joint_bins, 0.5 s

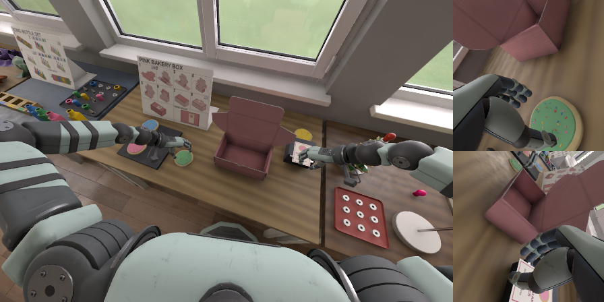R joints 139 71 26 117 31 -18 -106, 425 -270 131, 3 2 -100, 47 88 3, 26, tips 12 20 105, 18 58 105, 3 59 105, -11 59 102. L joints 118 59 25 105 9 -16 -95, 458 260 55, -5 -8 -100, -60 80 -4, 62, tips 13 -2 105, 17 -77 105, 4 -76 106, -11 -77 103. Torso joints 684. Base. Head 7 58. Camera 123 9 663, 52 7 -85, 12 -99 0

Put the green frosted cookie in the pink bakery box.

128 128 128 128 128 128 128 84 128 128 128 128 128 128 128 128 128 128 128 128 127 128 128 128 128 128 128 254 128 136 127 128 120 126 128 120 127 128 120 127 128 128 128 128 128 128
